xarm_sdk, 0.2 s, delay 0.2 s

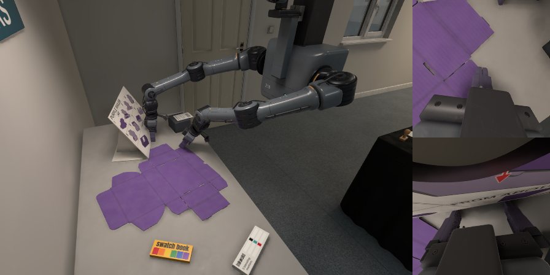R 599 -454 12, 3 -1 -100, -33 -95 0, 94. L 482 -265 20, 43 -37 -82, -65 -76 0, 0. Base. Camera 825 726 760, -38 -75 -55, -90 44 2
right.set_servo_cartesian([598.9, -453.5, 12.4, 180.0, -1.7, -19.1])
right.set_gripper_position(850)
left.set_servo_cartesian([482.4, -265.4, 20.1, -179.7, -34.7, -41.0])
left.set_gripper_position(0)
base.move(0.0, 0.0, 0.0)

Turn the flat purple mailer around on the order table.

right.set_servo_cartesian([606.5, -457.8, 10.4, 179.6, -3.2, -19.6])
right.set_gripper_position(846)
left.set_servo_cartesian([476.4, -259.7, 7.2, -179.5, -32.9, -41.3])
left.set_gripper_position(45)
